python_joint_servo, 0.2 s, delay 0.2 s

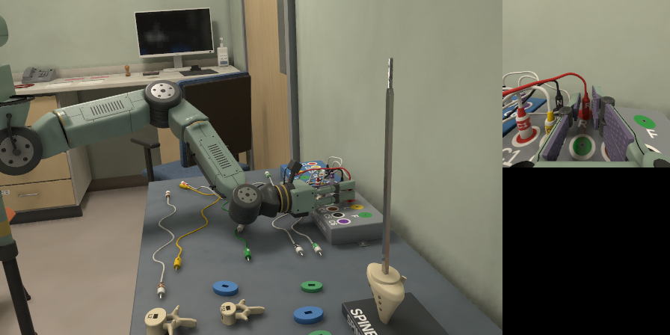R joints -26 100 123 96 -1 -76 55, 964 -89 831, 98 17 -2, 17 -98 2, 19. Torso joints 567. Base. Camera 608 -1082 1221, 13 94 -30, 99 -16 -6
arm.servo_j([-0.448, 1.751, 2.144, 1.676, -0.018, -1.335, 0.959])
arm.gripper.move(0.019)
torso.move(0.567)
base.move(0.000, 0.000, 0.000)

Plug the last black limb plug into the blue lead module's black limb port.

arm.servo_j([-0.494, 1.808, 2.039, 1.792, -0.165, -1.378, 0.999])
